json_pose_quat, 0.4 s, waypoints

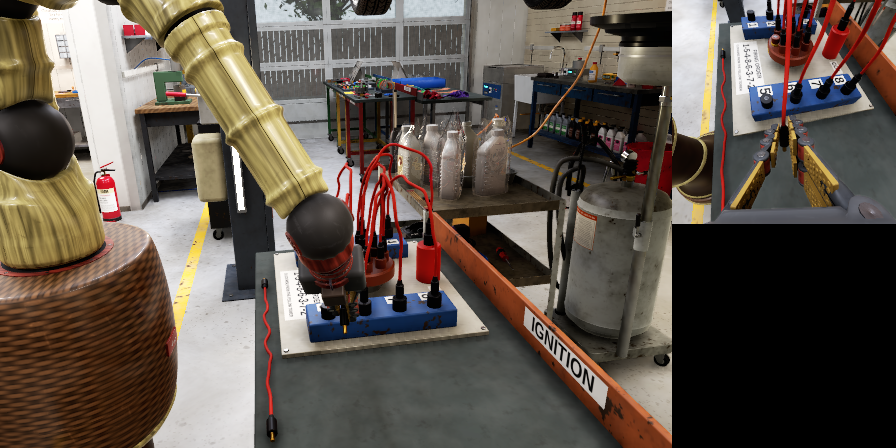R 513 -52 123, 12 64 -76, 99 -9 8, 13. Base. Camera 479 -814 548, 3 94 -34, 100 -5 -4
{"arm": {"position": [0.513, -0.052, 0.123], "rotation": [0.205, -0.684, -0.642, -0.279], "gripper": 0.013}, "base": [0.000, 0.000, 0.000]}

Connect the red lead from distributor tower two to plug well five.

{"arm": {"position": [0.482, -0.015, 0.146], "rotation": [0.300, -0.667, -0.505, -0.458], "gripper": 0.000}}
